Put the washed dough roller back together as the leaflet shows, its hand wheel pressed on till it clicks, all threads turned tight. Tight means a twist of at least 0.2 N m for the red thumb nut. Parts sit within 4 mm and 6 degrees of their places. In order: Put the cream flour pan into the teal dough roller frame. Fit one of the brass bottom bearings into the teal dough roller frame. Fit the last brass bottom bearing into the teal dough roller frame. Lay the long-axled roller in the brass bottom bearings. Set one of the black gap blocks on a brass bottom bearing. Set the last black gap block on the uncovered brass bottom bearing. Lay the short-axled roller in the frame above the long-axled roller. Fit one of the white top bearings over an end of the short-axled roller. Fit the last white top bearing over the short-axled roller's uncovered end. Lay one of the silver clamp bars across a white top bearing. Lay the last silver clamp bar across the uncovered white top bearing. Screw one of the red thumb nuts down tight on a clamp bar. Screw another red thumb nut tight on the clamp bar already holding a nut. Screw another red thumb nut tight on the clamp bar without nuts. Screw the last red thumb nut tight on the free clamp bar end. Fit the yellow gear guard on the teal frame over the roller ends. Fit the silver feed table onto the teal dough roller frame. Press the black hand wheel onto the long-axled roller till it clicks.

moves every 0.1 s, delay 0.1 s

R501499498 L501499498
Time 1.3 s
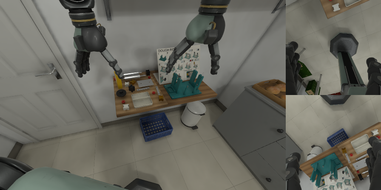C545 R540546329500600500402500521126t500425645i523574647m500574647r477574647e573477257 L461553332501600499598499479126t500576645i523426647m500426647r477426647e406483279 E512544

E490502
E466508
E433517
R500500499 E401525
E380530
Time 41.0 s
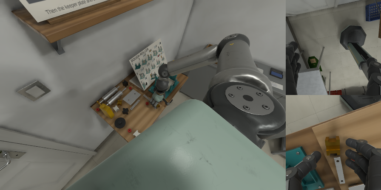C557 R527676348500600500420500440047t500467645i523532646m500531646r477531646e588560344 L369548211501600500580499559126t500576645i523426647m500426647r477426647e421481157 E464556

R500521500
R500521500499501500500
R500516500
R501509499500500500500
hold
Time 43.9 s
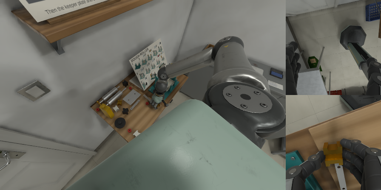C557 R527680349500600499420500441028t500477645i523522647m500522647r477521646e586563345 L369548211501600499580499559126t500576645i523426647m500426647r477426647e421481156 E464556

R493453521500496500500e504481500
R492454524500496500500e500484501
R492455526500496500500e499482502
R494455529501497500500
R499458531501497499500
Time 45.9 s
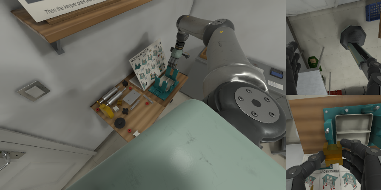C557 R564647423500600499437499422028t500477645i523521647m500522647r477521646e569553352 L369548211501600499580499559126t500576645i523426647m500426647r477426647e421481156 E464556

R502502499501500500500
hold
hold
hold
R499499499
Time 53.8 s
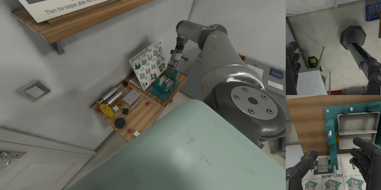C557 R564651423500600500435500424088t500449649i523567648m500554650r477567648e569556352 L369548211501600500580499559126t500576645i523426647m500426647r477426647e421481156 E464556

Ri500529486r500534482
Rt500486496i500513491
Ri500510492r500510492
Ri500508494
R496490496t500501499m500497500
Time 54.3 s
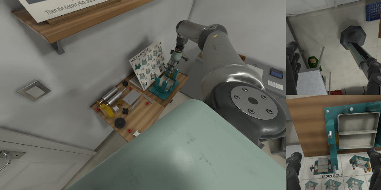C557 R564651423500600500435500424126t500426645i523600631m500574647r477601630e569556352 L369548211501600500580499559126t500576645i523426647m500426647r477426647e421481156 E464556

R490476493t500506500m500493500
R481472486500494500500t500509500m500490500
R470481477500482500500t500511500m500490500
R461491472500475500500t500510499m500490499
R455496470500474500500t500508499m500490499
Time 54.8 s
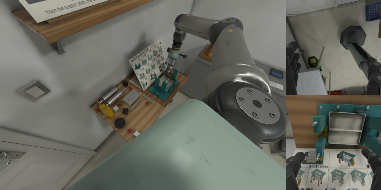C557 R552642415500600500454500411105t500437645i523603629m500560647r477602629e578549349 L369548211501600500580499559126t500576645i523426647m500426647r477426647e421481156 E464556

R454498470500475500500t500506500m500490500
R454499470500476500500t500506500m500490500
R455499470500476500500t500507500m500489500
R455499470500476500500t500508500m500489500e487493505
R455500469499476501500t500508500m500488500e483489506
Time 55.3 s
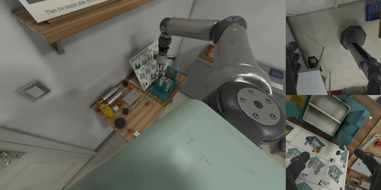C557 R527642399501600501499501400081t500446645i523602629m500545647r477602629e577547350 L369548211501600499580499559126t500576645i523426647m500426647r477426647e421481156 E464556

R454501469499477501500t500508500m500488500e479490507
R456504470500477500500t500509500m500494500
R456507471500476500500t500509500m500495500
R457513471500475500500t500509500m500496500
R457516472500475500500t500509500
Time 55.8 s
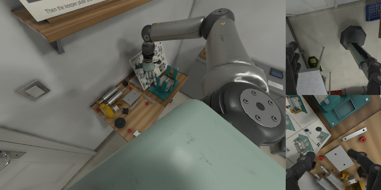C557 R504644385501600501540500408061t500456645i523602629m500534647r477602629e567544353 L369548211501600500580499559126t500576645i523426647m500426647r477426647e421480157 E464556

R458519473500476500500t500509500
R459520473500476501500t500503499m500492498r500499501
R460521473499476501500t500501500m500499500r500501500
R460521474500476500500t500502500m500501500
R459522474500476500500t500503500
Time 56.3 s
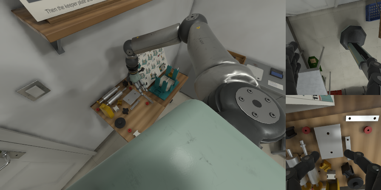C557 R481656370501600500577499436048t500463645i523602629m500529646r477603629e548549356 L369548211501600500580499559126t500576645i523426647m500426647r477426647e421480156 E464556

R459521473500477500500
R459521473500475501500
R461521474500473501500
R464522475500475500500
R468523479501482500500
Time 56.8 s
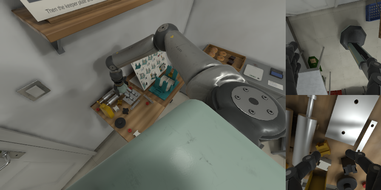C557 R456669354501600500599499484047t500466645i523602629m500531646r477602630e519557352 L369548211501600500580499559126t500576645i523426647m500426647r477426647e422480156 E464556

R478518485501491501500
R492507494500497501500
R500501499
hold
hold
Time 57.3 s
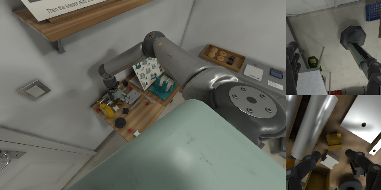C557 R450674350500600500600500492047t500466645i523602629m500531646r477602630e513560350 L369548211501600500580499559126t500576645i523426647m500426647r477426647e422480156 E464556

hold
hold
R501500501
hold
hold
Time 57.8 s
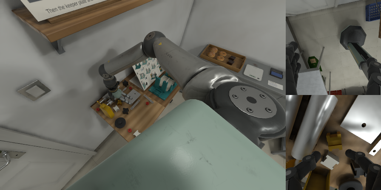C557 R450674351500600500600500492047t500466645i523602629m500531646r477602630e513560350 L369548211501600500580499559126t500576645i523426647m500426647r477426647e422480156 E464556

R502499500
hold
R502500500500499500500
R503505499500496500500
R504511497500494501500
R504513498500496501500
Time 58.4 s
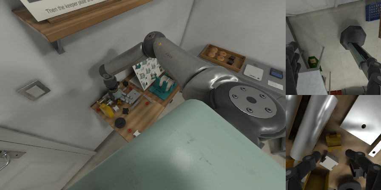C557 R451675351500600500600500495047t500466645i523602629m500531646r477602630e513561349 L369548211501600500580499559126t500576645i523426647m500426647r477426647e422480156 E464556

R503514499
R502512499
R502509500
R501505500
hold
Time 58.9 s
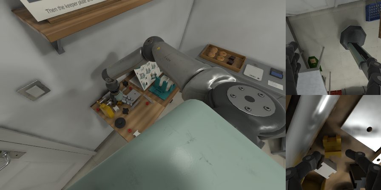C557 R451682350500600500600500498047t500466645i523602629m500531646r477602630e512565349 L369548211501600500580499559126t500576645i523426647m500426647r477426647e422480156 E464556

hold
hold
R502499500t500504500m500497500
Rt500505500m500495500
Rt500505500
Rt500505500m500495500
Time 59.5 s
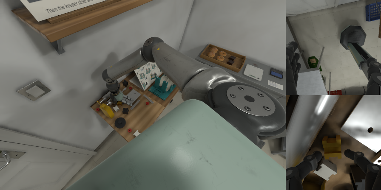C557 R451683350500600500600500498041t500469645i523602629m500528646r477602630e512565348 L369548211501600500580499559126t500576645i523426647m500426647r477426647e422480156 E464556

Rt500505500m500496500
Rt500505500m500496500
Rt500505500m500496500
Rt500505500m500496500
Rt500501500m500499500
Rt500509497i500499501m500487496r500499500
Rt500518493i500496504m500474489r500497503
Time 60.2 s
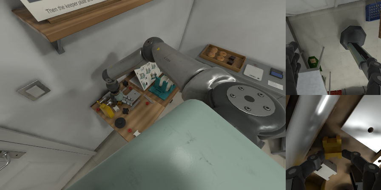C557 R451683350500600500600500498030t500475645i523602629m500523647r477602630e512565349 L369548211501600500580499559126t500576645i523426647m500426647r477426647e422480156 E464556

Rt500525489i500493506m500465482r500494505
Rt500524490i500493506m500466483r500494505
Rt500524490i500493505m500466483r500493505
Ri500493505r500494504
Rr500496503
